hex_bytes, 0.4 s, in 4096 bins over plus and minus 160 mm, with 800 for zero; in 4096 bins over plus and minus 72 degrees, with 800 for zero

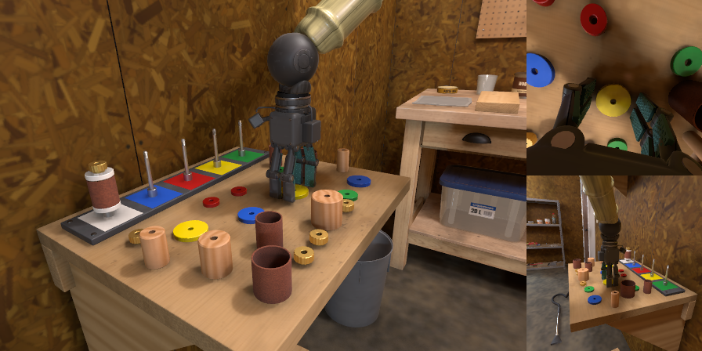R 47 266 608, 0 100 0, 59 0 81, 69. Base. Camera 1165, -2 37 93, 100 4 0

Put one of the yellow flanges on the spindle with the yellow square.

7FA803804800800800974800800800
